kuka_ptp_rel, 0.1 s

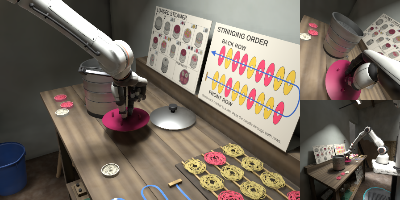R joints 26 30 103 40 49 -116, 637 -139 93, 0 0 -100, 79 61 0, 5, tips 21 52 176, 34 76 178, 9 79 178, -14 60 80, -31 59 72. Torso joints 527. Base. Camera 97 -898 613, 59 67 -45, 75 -66 -1

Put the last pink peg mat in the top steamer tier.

PTP_REL {A1 -0.53, A2 -2.70, A3 1.23, A4 -0.72, A5 -2.16, A6 5.94}
GRIP(0.0)
